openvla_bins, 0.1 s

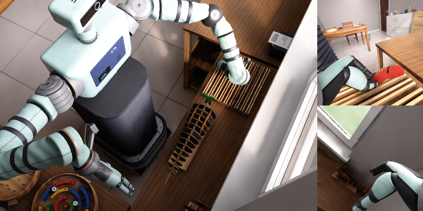R -114 204 808, 7 41 91, 81 51 -28, 81, tips 13 -10 103, 18 89 104, 3 90 105. L 334 -205 1482, 35 -13 93, 86 43 -26, 0, tips 13 -30 105, 14 -43 105, 6 -36 60. Base. Camera 2091, -7 -40 -91

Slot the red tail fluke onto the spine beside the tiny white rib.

128 128 128 128 128 128 255 128 128 128 128 128 128 128 128 128 123 129 113 128 128 128 0 128 128 128 128 128 128 128 128 128 128 128 128
